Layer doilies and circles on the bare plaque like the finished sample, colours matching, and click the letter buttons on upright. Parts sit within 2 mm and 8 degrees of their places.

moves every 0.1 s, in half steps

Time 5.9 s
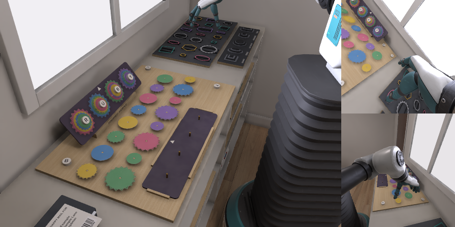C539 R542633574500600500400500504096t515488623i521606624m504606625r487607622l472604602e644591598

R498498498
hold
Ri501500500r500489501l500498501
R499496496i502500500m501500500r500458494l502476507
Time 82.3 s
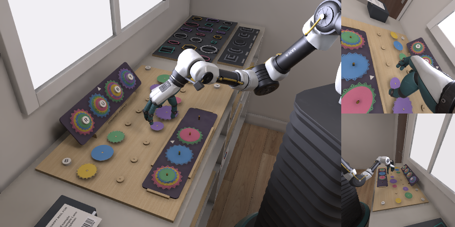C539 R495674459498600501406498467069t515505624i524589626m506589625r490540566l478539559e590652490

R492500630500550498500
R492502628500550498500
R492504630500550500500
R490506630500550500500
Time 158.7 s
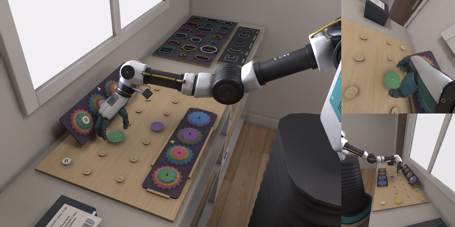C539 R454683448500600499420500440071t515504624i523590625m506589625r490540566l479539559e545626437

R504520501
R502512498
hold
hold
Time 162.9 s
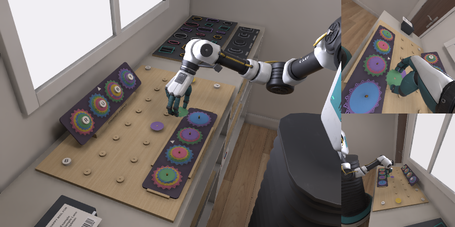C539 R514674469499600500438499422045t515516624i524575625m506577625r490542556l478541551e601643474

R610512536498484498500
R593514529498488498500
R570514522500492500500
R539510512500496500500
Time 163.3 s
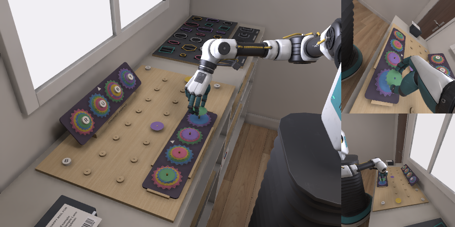C539 R530676475499600500444499417045t515516624i524575625m506577625r490542556l478541551e620624491

hold
hold
hold
hold
hold
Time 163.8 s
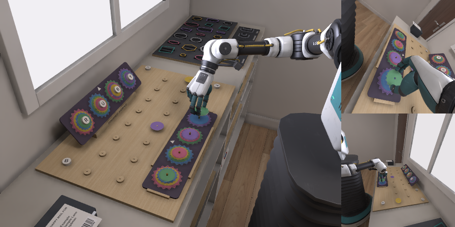C539 R532677475499600499445499417045t515516624i524575625m506577625r490542556l478541551e622621493

hold
R496496497
hold
hold
hold
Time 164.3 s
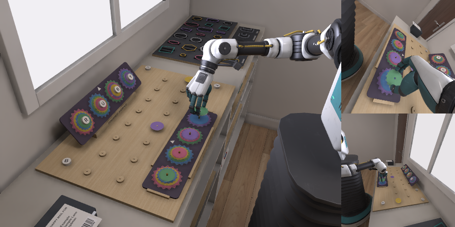C539 R531677475500600499444499417045t515516624i524575625m506577625r490542556l478541551e621622492

R499506496
R497514495500498500500
R497520495
R498518498
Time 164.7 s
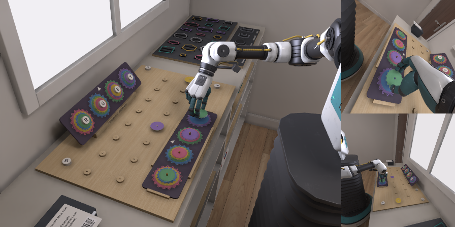C539 R531680475500600499445499416045t515516624i524575625m506577625r490542556l478541551e621626490

R500516498
R500514498
R500516498
R500516498
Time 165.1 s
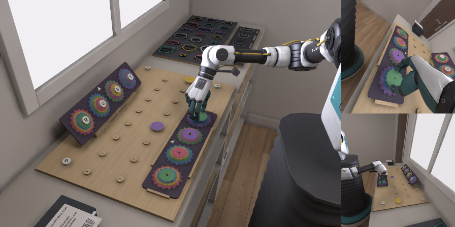C539 R531684475500600499445499416045t515516624i524575625m506577625r490542556l478541551e620629488

R498512498
R498508498
hold
hold
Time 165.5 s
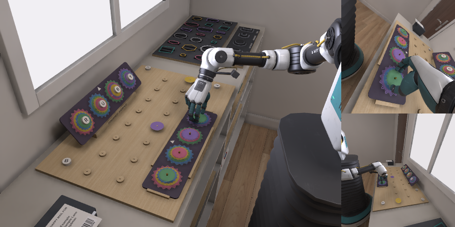C539 R531685475500600499445499416045t515516624i524575625m506577625r490542556l478541551e620631486

hold
R500498498t500507499i500498500m500495499r500501500
Rt500501499i500503500m500500499r500500502l500500502
Rt500495500i500508500m500505500r500499506l501497505
Rt500492500i500509500m500507500r500499505l500498504
Rt500492500i500507500
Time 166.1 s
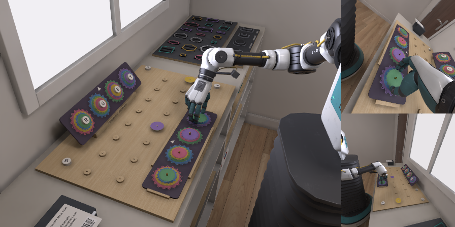C539 R531685475500600499445499416057t515511624i524583625m506583625r490541562l478539556e620631486

Rt500495500r500500502l500500502
Rt500499500r500500502
Rr500500502
R500494498r500500502l501500502
R500486498r500500502
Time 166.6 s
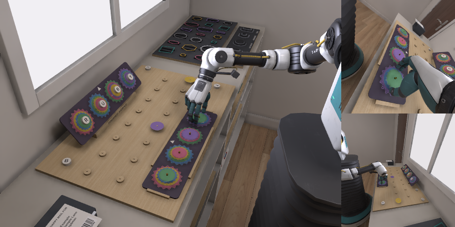C539 R531685475500600499445499416061t515509624i524585625m506585625r490541564l479539558e620631487

R500476498
R500466498r500499501l500500501
R498458512500506500500
R498454540500516500500
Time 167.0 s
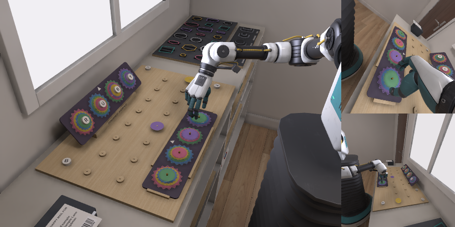C539 R530679476499600499443499418061t515509624i524585625m506585625r490540566l478539560e621626490

R496458572500528500500
R496470600500538500500
R493482616500546500500
R493488622500548500500
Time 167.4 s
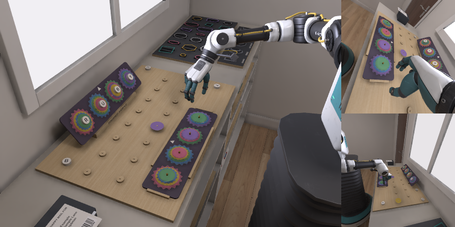C539 R530674496499600499424499435061t515509624i524585625m506585625r490540566l478539560e622607499

R493494620500546500500
R495498622502546500500
R495502622502546500500
R495506622502548500500
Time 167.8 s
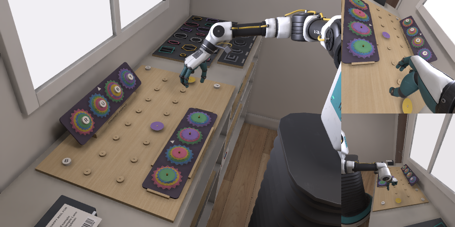C539 R528674520499600499408499461061t515509624i524585625m506585625r490540566l478539560e621605499

R495512620500548500500
R493518620502546500500
R493522608502542500500
R494522584502534500500
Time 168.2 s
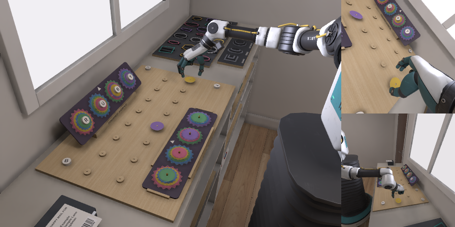C539 R527677541498600499401498487061t515509624i524585625m506585625r490540566l478539560e612617495

R497526552502522498500
R499530522
R500532502
R501528494502500500500
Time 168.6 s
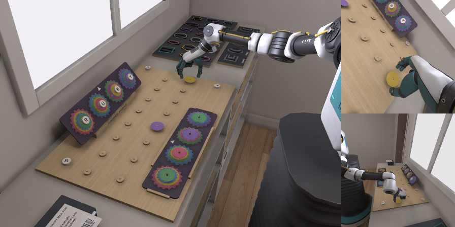C539 R527684548499600500400499497061t515509624i524585625m506585625r490540566l478539560e604622492

R501518494
R501512496
hold
hold
